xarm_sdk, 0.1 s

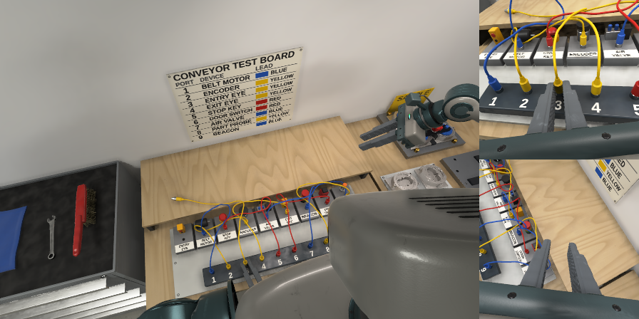R 474 -335 1186, 32 48 -82, 84 -54 1, 30. L 257 118 915, 85 18 -49, 21 -98 0, 13. Base. Camera 78 122 1861, 54 -7 -84, -23 -97 -6
right.set_servo_cartesian([474.3, -335.2, 1186.5, 179.6, -35.4, 57.5])
right.set_gripper_position(196)
left.set_servo_cartesian([256.8, 118.2, 914.7, 179.8, -60.4, 12.5])
left.set_gripper_position(89)
base.move(0.0, 0.0, 0.0)

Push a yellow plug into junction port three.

right.set_servo_cartesian([474.4, -335.3, 1186.9, 179.5, -35.4, 57.5])
left.set_servo_cartesian([256.6, 118.7, 917.3, 179.7, -60.0, 12.6])
left.set_gripper_position(0)
